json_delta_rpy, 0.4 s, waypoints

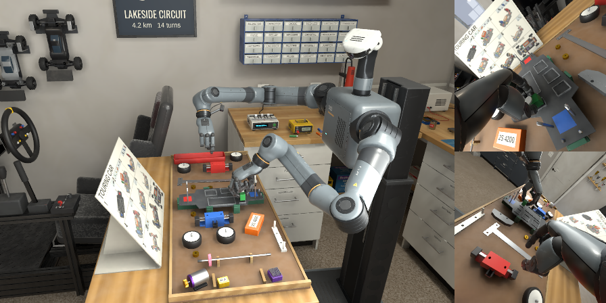R 605 -191 136, 0 0 -100, -4 100 0, 13, tips 16 26 123, 25 68 124, 6 43 75, -13 40 67. L 498 91 77, 0 -1 -100, -100 -4 0, 14, tips 17 -33 123, 25 -63 124, 6 -63 124, -13 -42 57. Base. Camera 670 1166 737, -10 -91 -41, -99 10 1

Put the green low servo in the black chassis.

{"right": {"position": {"x": 0.0, "y": 0.0, "z": 0.1}, "thumb": {"thumb_x": 0.1, "thumb_y": 0.2, "thumb_z": 0.1}, "index": {"index_x": -0.1, "index_y": 0.1, "index_z": 0.0}, "middle": {"middle_x": 0.0, "middle_y": 0.0, "middle_z": 0.1}, "ring": {"ring_x": 0.0, "ring_y": 0.0, "ring_z": 0.1}}, "left": {"position": {"x": 0.3, "y": -0.7, "z": -8.6}, "grip": 0.00, "thumb": {"thumb_x": 3.5, "thumb_y": -27.2, "thumb_z": -11.3}, "index": {"index_x": -1.0, "index_y": 15.6, "index_z": -5.7}, "middle": {"middle_x": 0.0, "middle_y": 13.9, "middle_z": -6.0}, "ring": {"ring_x": 0.2, "ring_y": 0.4, "ring_z": 0.1}}}
